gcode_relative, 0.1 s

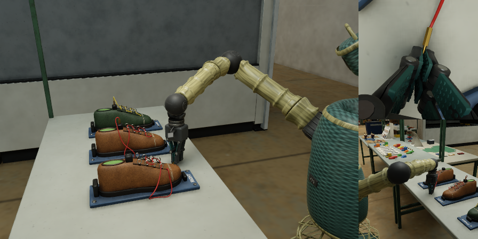R 710 -149 842, -1 0 -100, 79 -61 0, 2. Camera 767 969 1426, -6 -94 -35, -100 7 -1

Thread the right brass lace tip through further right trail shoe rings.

G91 G1 X0.4 Y0.0 Z-0.4 A0.0 B0.0 C0.0 S12.2
